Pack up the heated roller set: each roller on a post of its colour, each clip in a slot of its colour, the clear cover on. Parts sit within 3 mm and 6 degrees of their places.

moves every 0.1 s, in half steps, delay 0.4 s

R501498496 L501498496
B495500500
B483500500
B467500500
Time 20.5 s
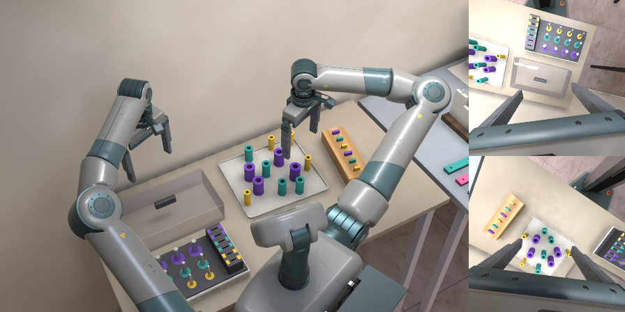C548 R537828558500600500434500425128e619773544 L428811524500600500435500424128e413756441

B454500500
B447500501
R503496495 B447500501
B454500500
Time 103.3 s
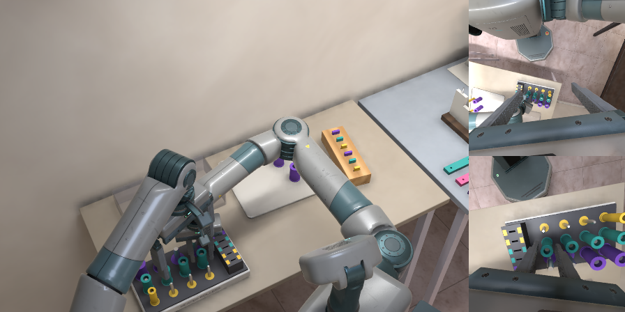C548 R461871486500600501401500485042e528801538 L463770423500600500435500424128e428734353

R573462583
R584484598498500499508e610498545
R589498602
R589504602
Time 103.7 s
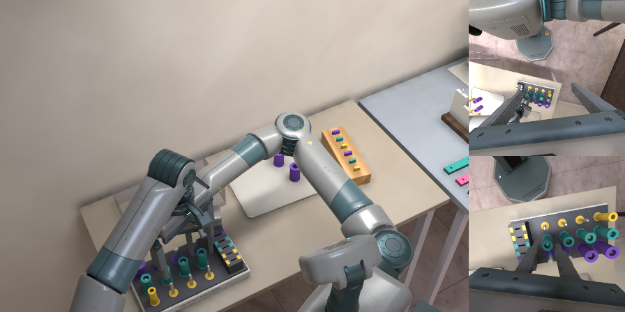C548 R463859488500600501401500485042e533795540 L463770423500600500435500424128e428734353

R590506600
R589506602
R589506602
R587506601e610518512
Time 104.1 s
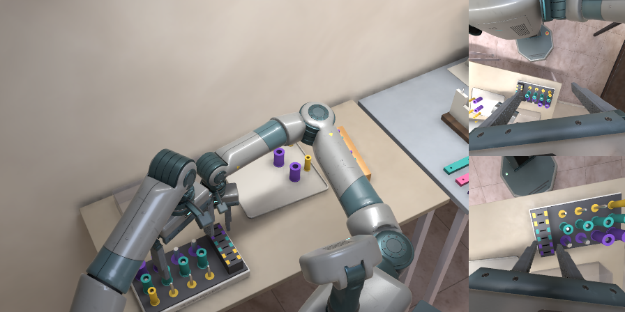C548 R477856505499600500401499485050e553795548 L463770424500600500435500424128e428734353

R587506601e610512506
R587506601502500499500
R587506601
R588504599
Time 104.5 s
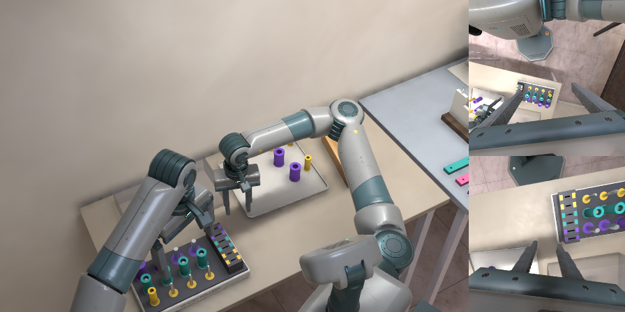C548 R492858523499600499401499484050e574799552 L463770424500600500435500424128e428734353

R587504601
R587506601
R587508601e574512486
R586510599e568508485
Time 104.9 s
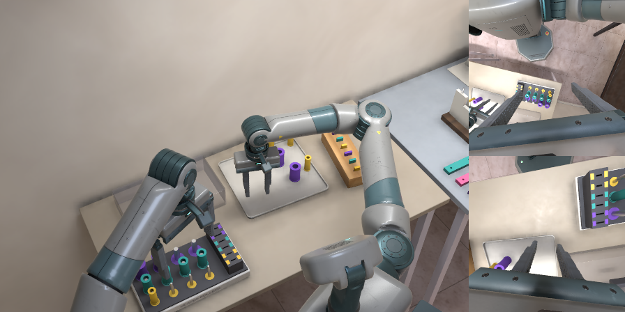C548 R507859540500600500401500484050e593802551 L463770424500600500435500424128e428735353

R581514594
R575518584
R561528566
R543534549
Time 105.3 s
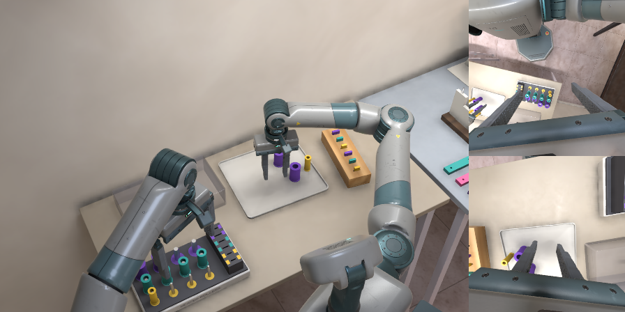C548 R522861558500600499401500484050e607804549 L463770424500600500435500424128e428735353

R526534527
R510526511
hold
R501504498
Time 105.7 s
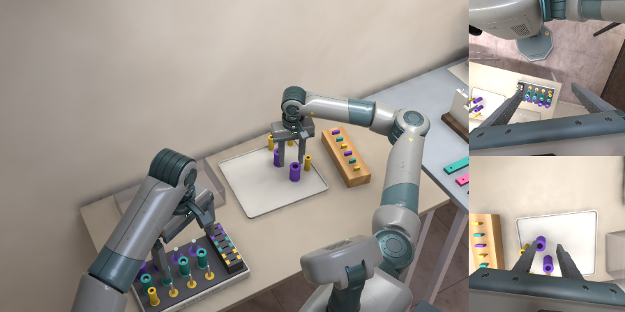C548 R534865572500600499401500484050e615807547 L463770424500600500435500424128e428735353

hold
R501498498
hold
hold
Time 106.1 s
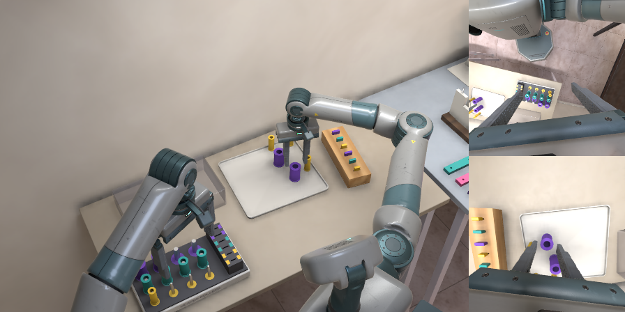C548 R536869575500600500401500484050e616808546 L463770424500600500435500424128e428735353

hold
hold
R499496496
R497496495
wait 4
R501520496
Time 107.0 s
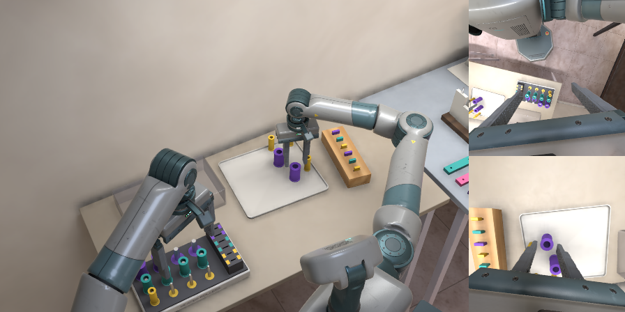C548 R536869575500600500401500484050e616808547 L463770424500600500435500424128e428735353

R501540496
R503552497
R502546499
R501530498
R501516498
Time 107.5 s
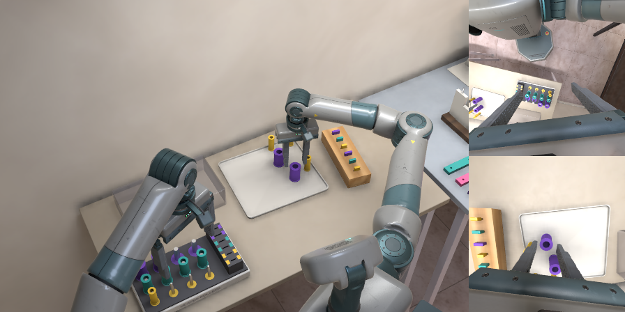C548 R536871575500600500401500484050e616809547 L463770424500600500435500424128e428735353

hold
hold
hold
R501498496500500500460
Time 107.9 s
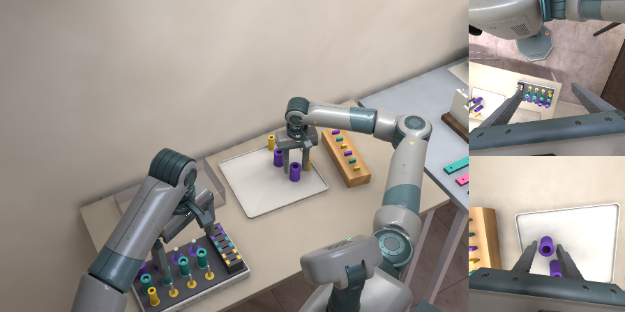C548 R536879575500600500401500484050e616811547 L463770424500600500435500424128e428735353

R501498496500500500460
R501498496500500500461
R501498498
R501484498
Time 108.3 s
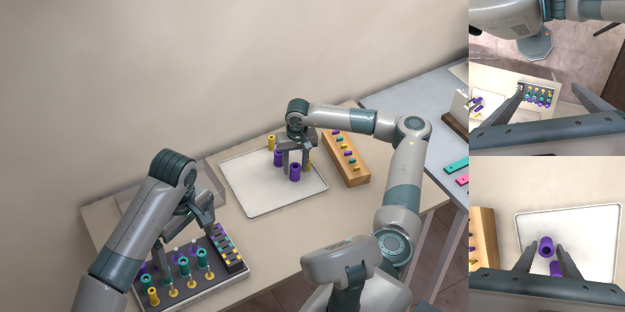C548 R536879575500600500401500484039e616811546 L463770424500600500435500424128e428735353

R501458498
R499422498
R499392498e491468502
R487380486500504500500e480462505
R465388466500506500500e460458510
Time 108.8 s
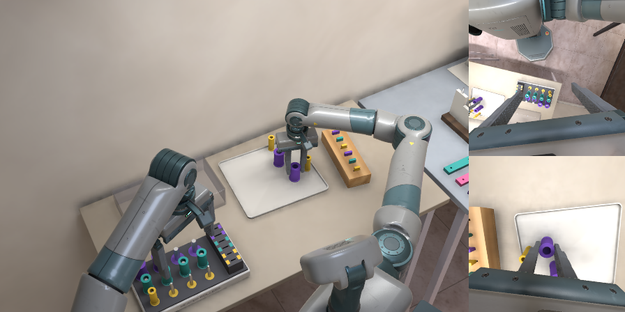C548 R536878575500600500401500484036e616811546 L463770424500600500435500424128e428735353

R440412443500510500500
R418442425501510498500
R407466414500510500500
R402484410498510499500
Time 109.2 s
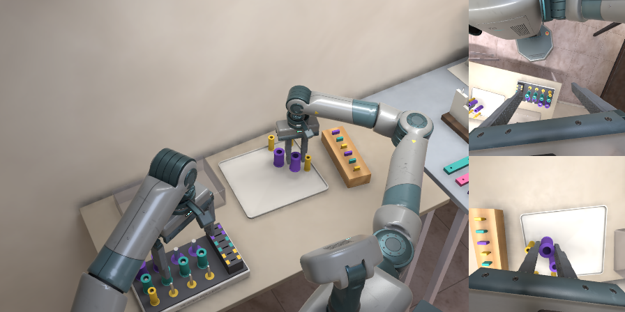C548 R535861574500600500401500486036e614805547 L463770424500600500435500424128e428734353

R400492408498510499500e412480514
R400496408500510500500
R399496405499510502500
R401498406499510502500
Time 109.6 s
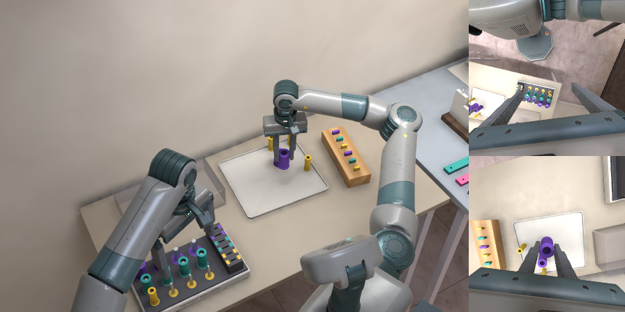C548 R521851562500600501400500492036e601801550 L463770424500600500435500424128e428735353

R400498408499510502500
R400498408500510500500
R400498408500510500500e387480489
R400498408499510502500
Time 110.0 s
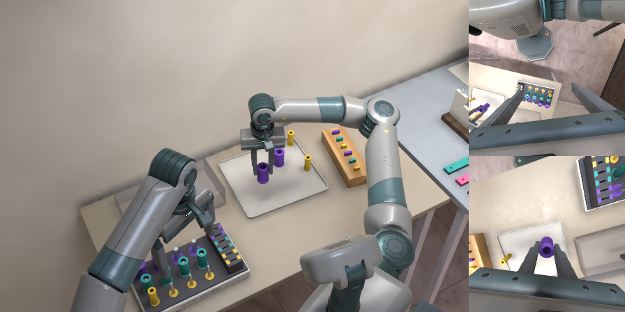C548 R504851546500600501400500498036e585798551 L463770424500600500435500424128e428734353

R400496408499510502500
R400496408499510502500
R400498408499510502500
R400498408499510502500
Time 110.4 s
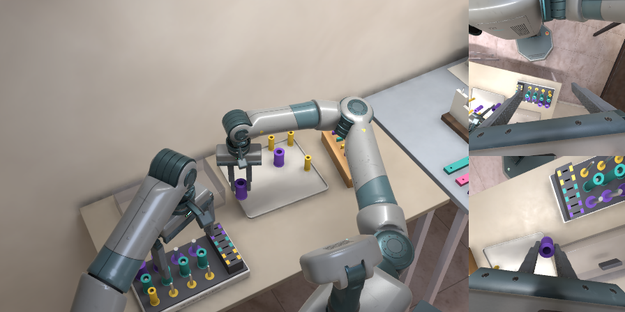C548 R486851531501600500400501504036e565795550 L463770424500600500435500424128e428734353

R400498408499510502500
R402498410499510502500e388488448
R408498416500510500500
R419500423500508500500
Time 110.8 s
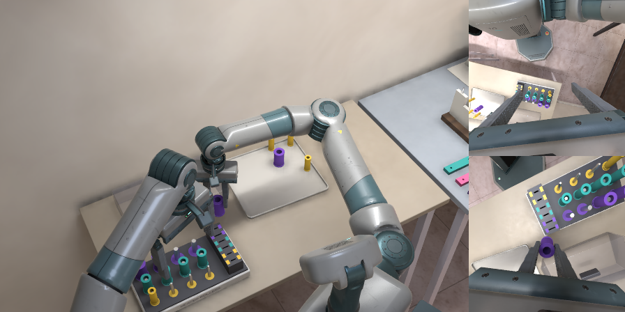C548 R469851516501600500401500510036e545793545 L463770424500600500435500424128e428734353

R430500434499506502500
R444504446501504502500
R460508463501504502500
R477512477
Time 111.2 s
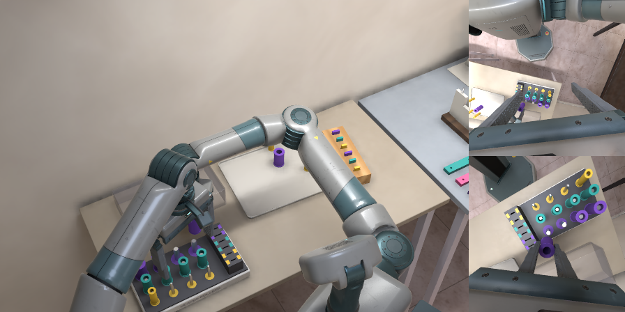C548 R452851501501600500401501516036e526791535 L463770423500600500435500424128e428734353

R492512490
hold
hold
hold
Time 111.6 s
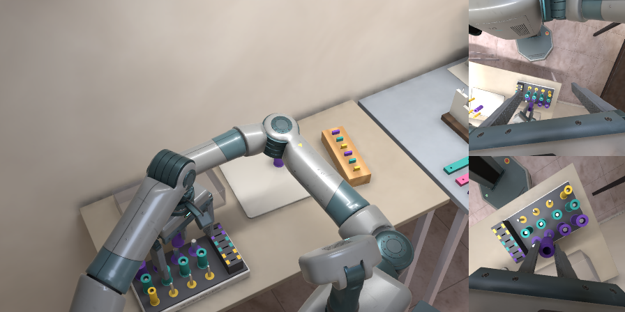C548 R442852492501600501402501519036e517791529 L463770423500600500435500424128e428734353

hold
hold
R502498501
R503500503
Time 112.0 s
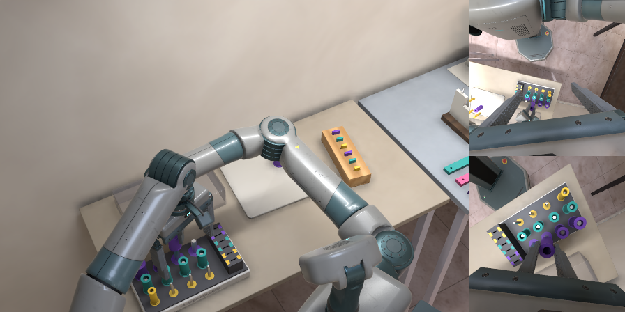C548 R442854491500600500402500519036e517792529 L463770423500600500435500424128e428734353

hold
hold
R504498501
hold
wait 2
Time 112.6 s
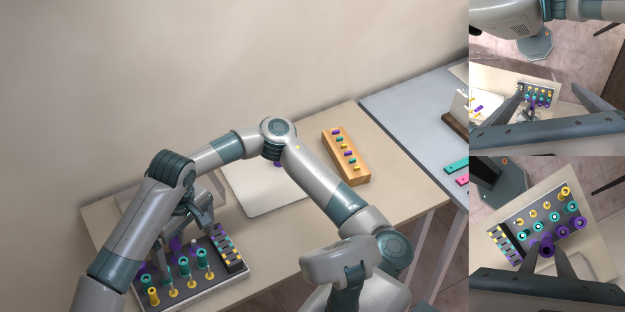C548 R442854492500600500402500519036e517792530 L463770423500600500435500424128e428734353

R501508498
R501520496
R501536496
R503544497
R502554499
R502560499
R502554501
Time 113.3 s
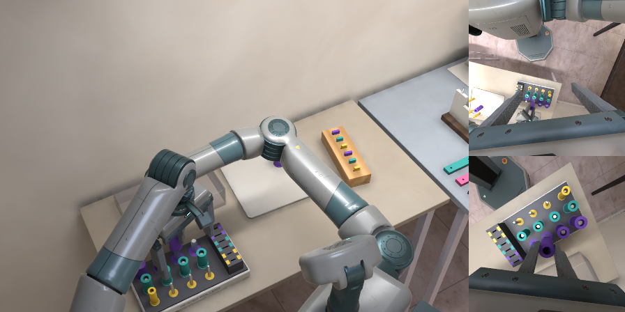C548 R442856491500600500402500519036e517794530 L463770423500600500435500424128e428734353

R502540501
R502524501
R502512499499500502515
hold
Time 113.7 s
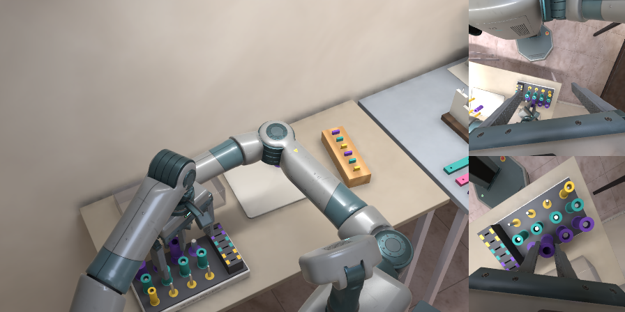C548 R442866491500600500402500519036e517800531 L463770423500600500435500424128e428734353

hold
hold
hold
hold
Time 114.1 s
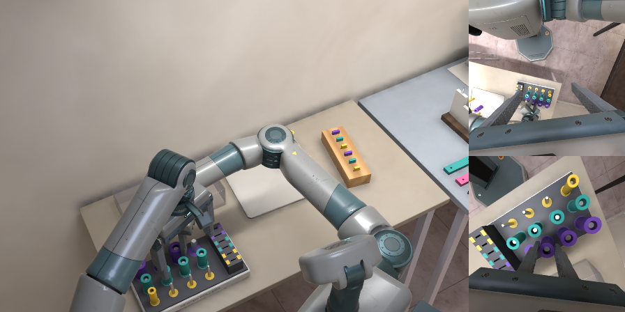C548 R442870491500600500402500519051e517802531 L463770423500600500435500424128e428734353

R502456501
R507420506
R525408529
R551430559e556462531
R573460585e582480548
R583484600e594494553
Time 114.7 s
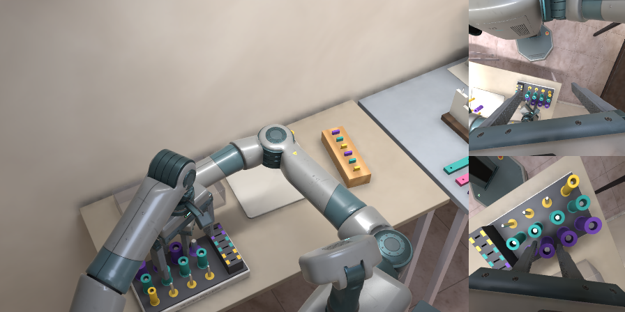C548 R442867491500600500402500519051e517799531 L463770424500600500435500424128e428734353

R588498606
R588504606
R589504604
R589504604
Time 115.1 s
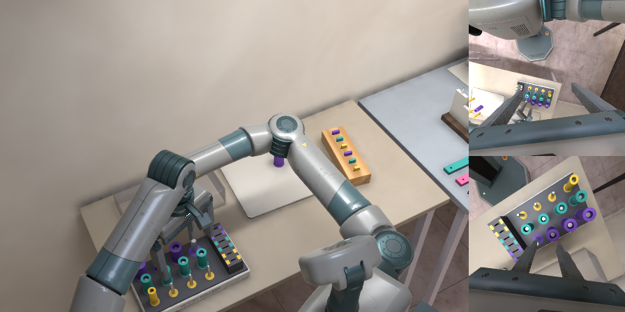C548 R448856499499600500402499519051e525794535 L463770423500600500435500424128e428734353

R589504604501500498500
R588506606
R586506605e596508521
R586506605
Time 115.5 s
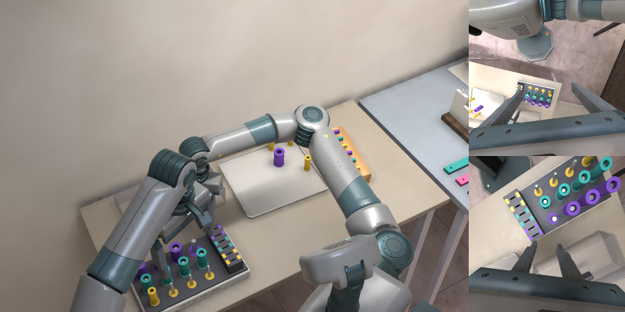C548 R465857520499600500402499519051e548796546 L463770424500600500435500424128e428734353

R587504603
R587504603
R587504603
R587504603
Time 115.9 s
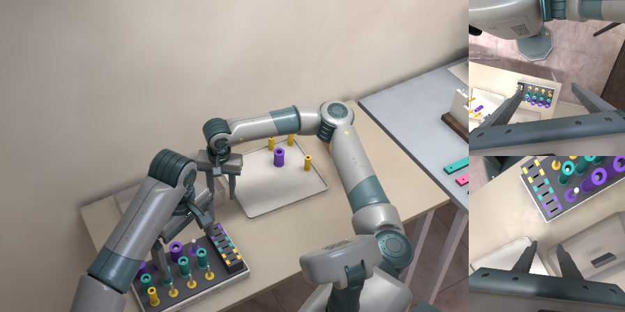C548 R480858538500600500402500519051e566798551 L463770424500600500435500424128e428734353

R587504603
R587504603
R587506603e557504496
R585508603
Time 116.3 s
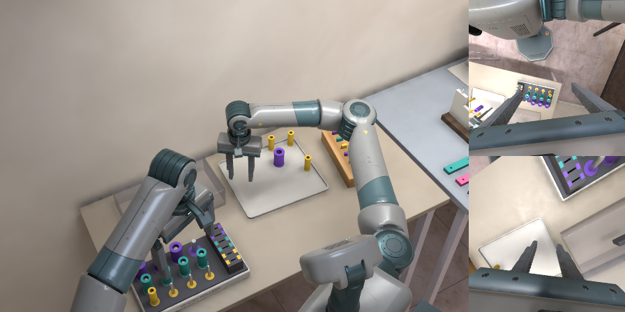C548 R494859556500600500402500519051e581801552 L463770424500600500435500424128e428734353

R580512597
R574518588
R560528570
R545534551
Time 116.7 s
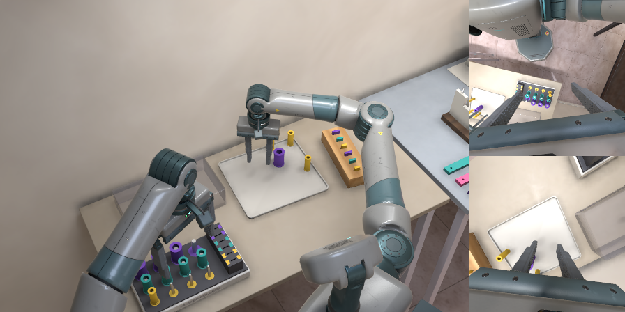C548 R509861575500600499402500519051e592802551 L463770424500600500435500424128e428735353

R526532527
R512526511
hold
R501506498
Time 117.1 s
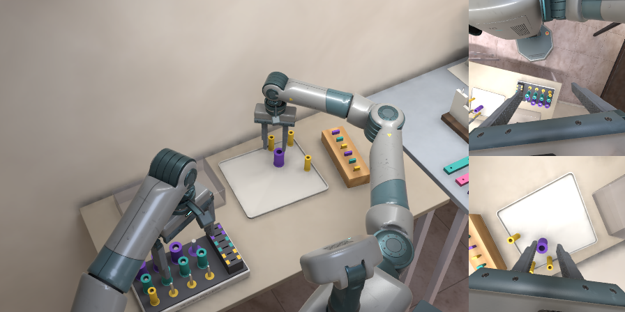C548 R521865590500600499402500519051e597805551 L463770424500600500435500424128e428735353

hold
hold
hold
hold
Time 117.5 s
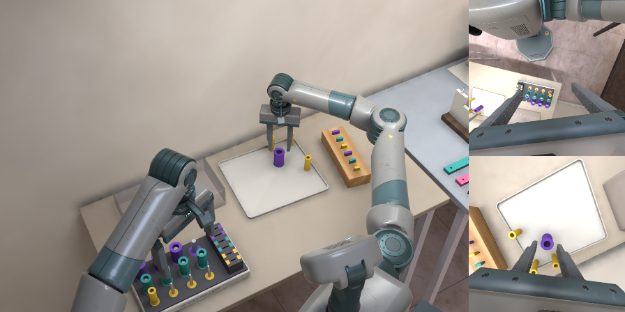C548 R524869592500600500402500519051e598806551 L463770424500600500435500424128e428735353

hold
R497496495
hold
hold
R499496496
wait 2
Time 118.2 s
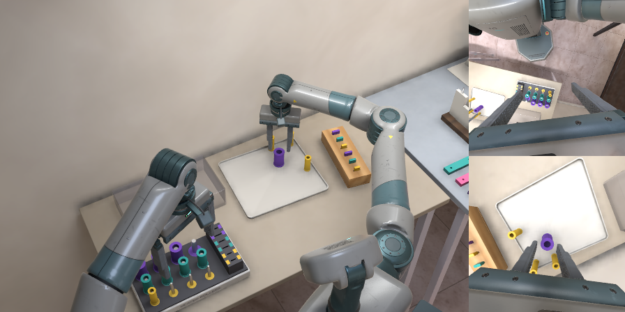C548 R523869592500600500402500519051e598806551 L463770424500600500435500424128e428735353

hold
R501520496
R501540496
R503552497
R501546498
R501530498
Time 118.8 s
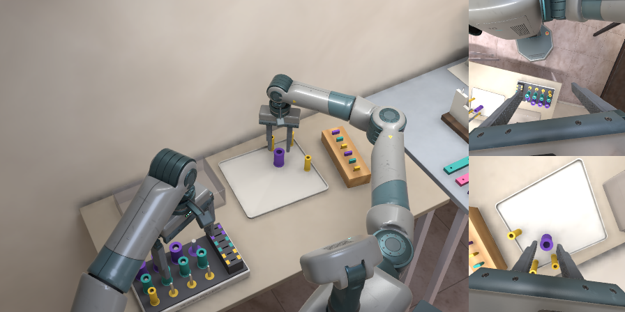C548 R523869592500600500402500519051e598807551 L463770424500600500435500424128e428735353

R499516496
hold
hold
hold
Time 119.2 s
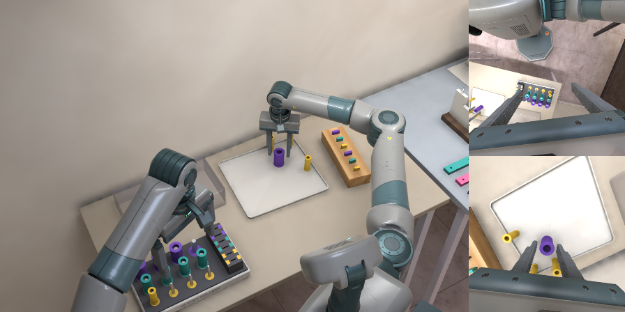C548 R523878592500600500402500519051e598810551 L463770424500600500435500424128e428735353

R501498498500500500460
R501498498500500500460
R501496498500500500460
R501496498500500500490
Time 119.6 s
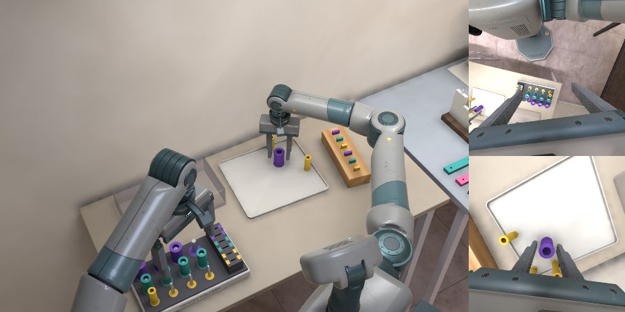C548 R523879592500600500402500519051e598810551 L463770424500600500435500424128e428735353

R501482498500500500490
R501456498500500500490
R499422498
R499390496e490458499
R491380481e484452500
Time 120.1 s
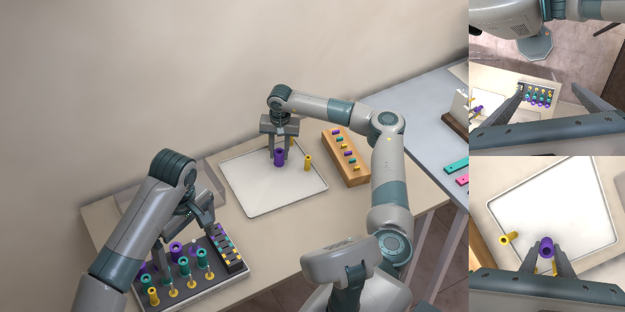C548 R523879592500600500402500519036e598810551 L463770424500600500435500424128e428735353

R472388457e475452500
R452414430
R436442407
R426468394
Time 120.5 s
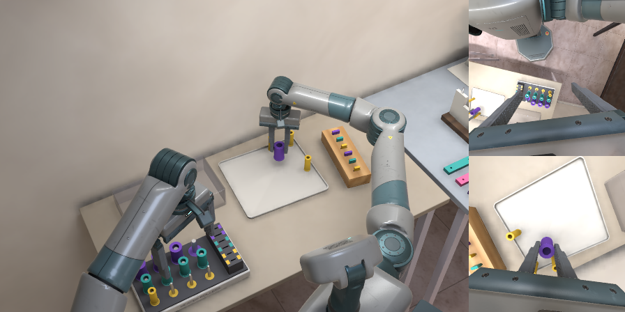C548 R523866592500600500402500519036e598804551 L463770424500600500435500424128e428734353

R422484389
R420492386
R420496386
R418498386e430486500
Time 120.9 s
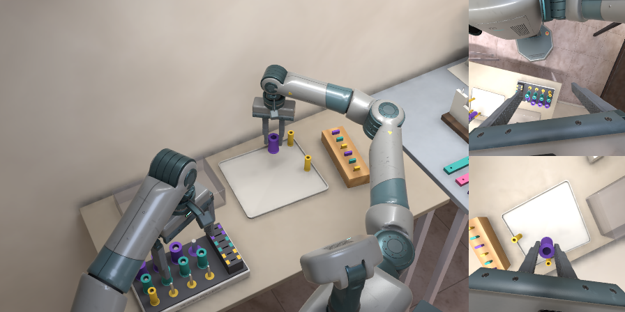C548 R515852580500600500402500519036e592799551 L463770424500600500435500424128e428735353

R418498386
R420496388
R422498387
R420498386
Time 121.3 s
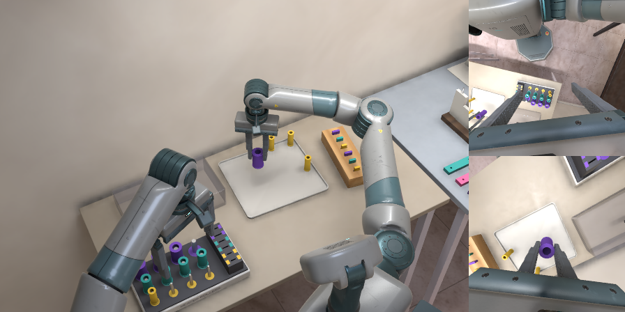C548 R501851561500600500402500519036e582798552 L463770424500600500435500424128e428734353

R420498386e405488485
R420498388e402484480
R420496388
R422498389
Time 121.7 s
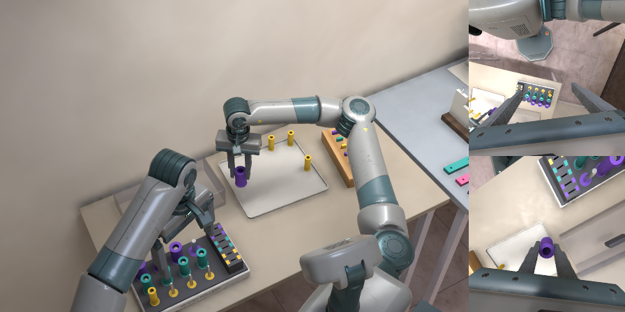C548 R487851542500600500402500519036e568795551 L463770424500600500435500424128e428734353

R422498389
R426498394
R432498404
R443500419
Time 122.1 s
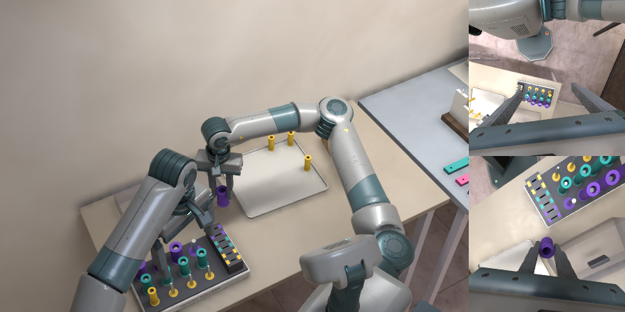C548 R473851523500600500402500519036e551792547 L463770424500600500435500424128e428734353

R455504434e440496470
R469508453
R482512473
R493512486
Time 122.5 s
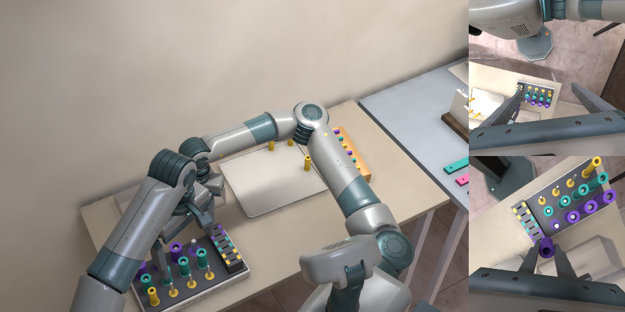C548 R460851506501600500402501519036e535791540 L463770424500600500435500424128e428734353

hold
hold
hold
hold
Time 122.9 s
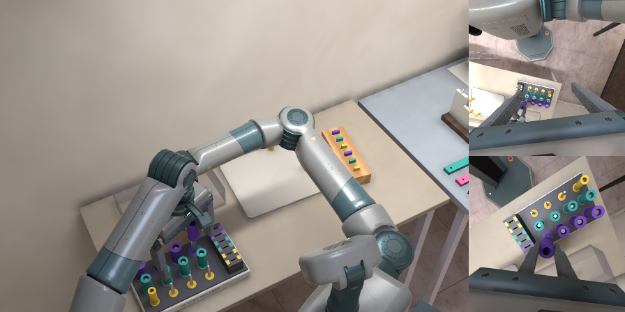C548 R454853498500600500402500519036e529791537 L463770423500600500435500424128e428734353

hold
R502498501
R504500501
hold
R504500501
hold
